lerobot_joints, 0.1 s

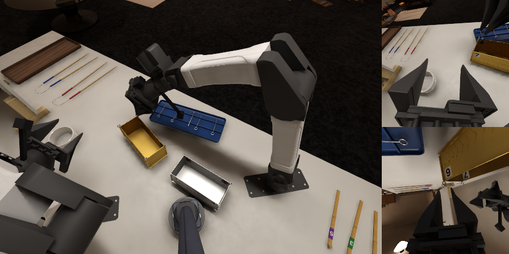R joints 49 20 99 14 65 -20, 345 115 900, 13 78 -61, -99 17 1, 24. L joints -60 -44 156 52 26 83, 264 312 950, 84 -34 -43, -51 -78 -37, 75. Camera -75 -1 1394, 55 -8 -83, -15 -99 0
{"right_j1.pos": 49.0, "right_j2.pos": 20.0, "right_j3.pos": 98.6, "right_j4.pos": 13.6, "right_j5.pos": 65.5, "right_j6.pos": -19.7, "right_grip.pos": 33, "left_j1.pos": -60.4, "left_j2.pos": -43.7, "left_j3.pos": 156.0, "left_j4.pos": 52.3, "left_j5.pos": 26.5, "left_j6.pos": 82.8, "left_grip.pos": 100}

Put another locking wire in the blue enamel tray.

{"right_j1.pos": 49.1, "right_j2.pos": 20.0, "right_j3.pos": 98.6, "right_j4.pos": 13.6, "right_j5.pos": 65.5, "right_j6.pos": -20.1, "right_grip.pos": 33, "left_j1.pos": -60.4, "left_j2.pos": -43.7, "left_j3.pos": 156.0, "left_j4.pos": 52.3, "left_j5.pos": 26.5, "left_j6.pos": 82.8, "left_grip.pos": 100}
